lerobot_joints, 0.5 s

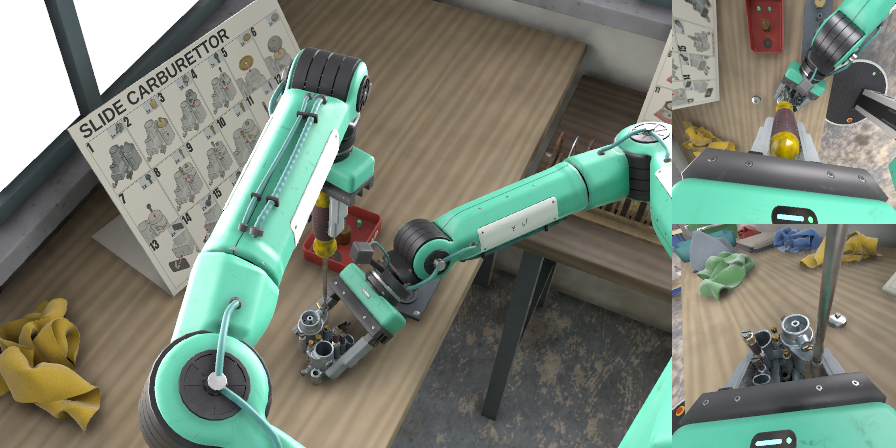R joints 66 51 -83 114 -89 25 -23, 561 -60 20, 28 84 -47, 95 -31 0, 75. L joints 113 0 -91 71 110 -99 -18, 580 -102 254, 1 6 -100, -100 -2 -1, 31. Torso joints 504. Base. Camera 139 433 1053, 40 -51 -76, -79 -61 -1
{"right_j1.pos": 65.6, "right_j2.pos": 51.5, "right_j3.pos": -82.6, "right_j4.pos": 114.0, "right_j5.pos": -88.7, "right_j6.pos": 25.0, "right_j7.pos": -23.0, "right_grip.pos": 68, "left_j1.pos": 112.6, "left_j2.pos": -0.1, "left_j3.pos": -91.4, "left_j4.pos": 70.5, "left_j5.pos": 110.2, "left_j6.pos": -99.2, "left_j7.pos": -17.7, "left_grip.pos": 28, "t1.pos": 504.5, "forward.pos": 0.0, "left.pos": 0.0, "turn_left.pos": 0.0}

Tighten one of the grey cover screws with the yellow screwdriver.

{"right_j1.pos": 65.6, "right_j2.pos": 51.5, "right_j3.pos": -82.8, "right_j4.pos": 114.1, "right_j5.pos": -89.5, "right_j6.pos": 25.0, "right_j7.pos": -22.8, "right_grip.pos": 59, "left_j1.pos": 109.4, "left_j2.pos": 1.0, "left_j3.pos": -86.4, "left_j4.pos": 73.1, "left_j5.pos": 104.3, "left_j6.pos": -100.1, "left_j7.pos": -77.4, "left_grip.pos": 0, "t1.pos": 504.1, "forward.pos": -0.1, "left.pos": 0.2, "turn_left.pos": 0.0}
